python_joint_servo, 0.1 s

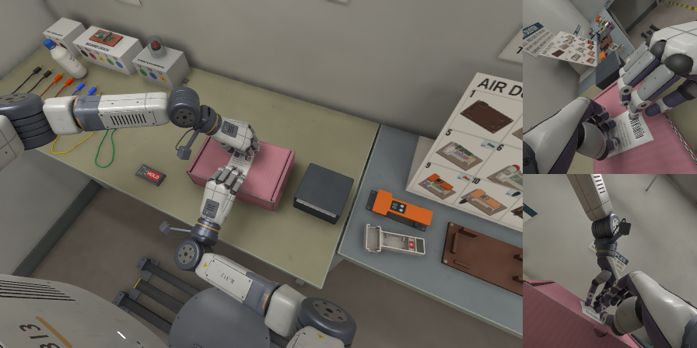R joints 28 12 -94 89 -73 -87 105, 466 54 112, 89 5 -46, 46 3 89, 18, tips 15 30 124, 21 63 125, 4 64 125, -13 64 122, -28 66 109. L joints 57 35 -80 90 74 -44 -29, 547 61 95, 13 3 -99, -24 97 -1, 17, tips 15 -30 125, 21 -63 125, 4 -63 125, -13 -64 122, -27 -66 109. Torso joints 865. Base. Camera 229 -204 734, 39 26 -88, 43 -90 -7
right.servo_j([0.484, 0.218, -1.648, 1.555, -1.272, -1.519, 1.826])
right.gripper.move(0.018)
right.move_thumb(0.015, 0.030, 0.124)
right.move_index(0.021, 0.063, 0.125)
right.move_middle(0.004, 0.064, 0.125)
right.move_ring(-0.013, 0.064, 0.122)
right.move_little(-0.028, 0.066, 0.109)
left.servo_j([0.998, 0.619, -1.393, 1.574, 1.287, -0.765, -0.514])
left.gripper.move(0.017)
left.move_thumb(0.015, -0.030, 0.125)
left.move_index(0.021, -0.063, 0.125)
left.move_middle(0.004, -0.063, 0.125)
left.move_ring(-0.013, -0.064, 0.122)
left.move_little(-0.027, -0.066, 0.109)
torso.move(0.865)
base.move(0.000, 0.000, 0.000)

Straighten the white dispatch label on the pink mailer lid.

right.servo_j([0.477, 0.252, -1.650, 1.609, -1.280, -1.529, 1.808])
right.gripper.move(0.051)
right.move_thumb(0.015, 0.009, 0.124)
right.move_index(0.021, 0.084, 0.125)
right.move_middle(0.005, 0.080, 0.125)
right.move_ring(-0.013, 0.082, 0.122)
right.move_little(-0.028, 0.084, 0.110)
left.servo_j([1.005, 0.622, -1.392, 1.588, 1.279, -0.778, -0.496])
left.gripper.move(0.021)
left.move_thumb(0.015, -0.030, 0.124)
left.move_index(0.021, -0.069, 0.126)
